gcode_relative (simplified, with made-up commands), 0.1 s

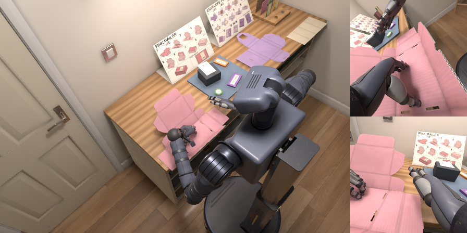R 413 -179 879, 32 51 -80, 95 -19 26, 29, tips 55 104 74, 27 143 97, 4 153 102, -18 145 98, -40 123 85. L 418 47 835, 2 -2 -100, -20 98 -2, 96, tips 16 7 124, 21 -104 125, 3 -106 125, -12 -104 121, -28 -103 103. Base. Camera -182 535 2184, 48 -33 -82, -68 -73 -11

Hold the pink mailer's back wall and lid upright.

T1 G91 G1 X24.9 Y1.2 Z-0.6 A2.1 B0.0 C-2.3 S29.6
T2 G91 G1 X0.0 Y0.0 Z0.0 A0.0 B0.0 C0.0 S95.1
T2 M100 (middle) 1.0 1.1 0.1
